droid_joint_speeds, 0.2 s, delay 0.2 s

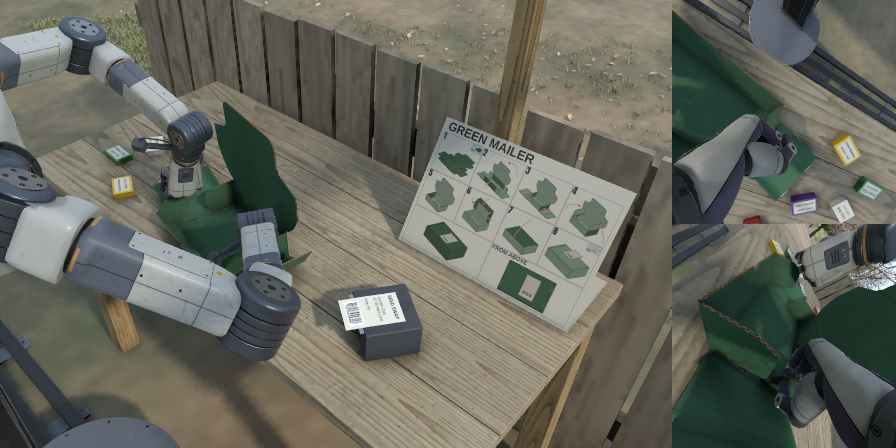R joints 55 41 -89 100 55 -28 -23, 508 -58 36, 35 3 -94, 12 99 8, 0, tips 17 37 105, 19 51 108, 7 45 62, -10 42 56, -22 42 51. L joints 78 32 -107 102 -108 95 150, 434 234 101, 10 87 -49, 26 45 85, 0, tips 35 -65 102, 20 -42 63, 6 -40 64, -10 -38 59, -22 -37 55. Torso joints 768. Base. Camera 28 -958 956, 46 61 -64, 80 -61 -1

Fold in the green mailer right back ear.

[0.00, 0.00, 0.00, 0.00, 0.00, 0.00, 0.00, 1.00, 0.000, 0.000, 0.000, 0.000, 0.000, 0.000, 0.000, 0.000, 0.000, 0.000, 0.000, 0.000, 0.000, 0.000, 0.000, 0.00, 0.00, 0.00, 0.00, 0.00, 0.00, 0.00, 1.00, 0.000, 0.000, 0.000, 0.000, 0.000, 0.000, 0.000, 0.000, 0.000, 0.000, 0.000, 0.000, 0.000, 0.000, 0.000, 0.000, 0.000, 0.000, 0.00]
